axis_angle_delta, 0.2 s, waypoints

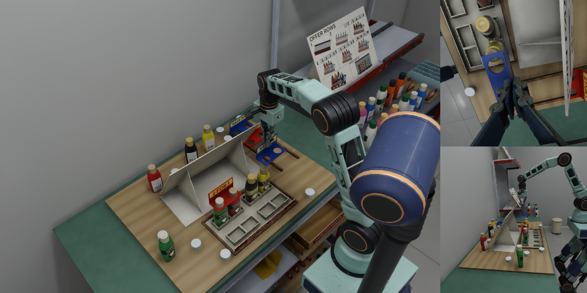R 516 -106 233, 1 0 -100, 100 3 1, 1. Base. Camera -199 662 1239, 57 -43 -70, -65 -76 -6

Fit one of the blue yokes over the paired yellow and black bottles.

position: -0.5 5.1 0.2; rotation: 0.12 0.67 -0.73 0.9; gripper: 0.0
base: 0.0 0.0 0.0
